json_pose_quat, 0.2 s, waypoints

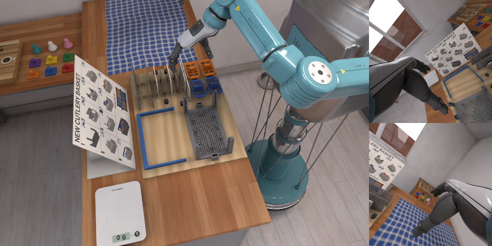R 418 -544 317, 42 -1 -91, 87 -28 40, 96, tips 15 -12 123, 21 106 124, 4 106 125. L 503 -27 433, 0 0 -100, -100 0 0, 96, tips 15 12 123, 21 -106 124, 4 -106 125. Base. Camera 706 564 1027, -15 -54 -83, -94 33 -5
{"right": {"position": [0.418, -0.544, 0.317], "rotation": [0.131, 0.782, 0.586, 0.168], "gripper": 0.096, "thumb": [0.015, -0.012, 0.123], "index": [0.021, 0.106, 0.124], "middle": [0.004, 0.106, 0.125]}, "left": {"position": [0.503, -0.027, 0.433], "rotation": [0.001, 0.707, -0.707, 0.000], "gripper": 0.096, "thumb": [0.015, 0.012, 0.123], "index": [0.021, -0.106, 0.124], "middle": [0.004, -0.106, 0.125]}, "base": [0.000, 0.000, 0.000]}

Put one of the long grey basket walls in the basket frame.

{"right": {"position": [0.445, -0.565, 0.297], "rotation": [0.147, 0.810, 0.534, 0.193]}, "left": {"position": [0.503, -0.027, 0.432]}}
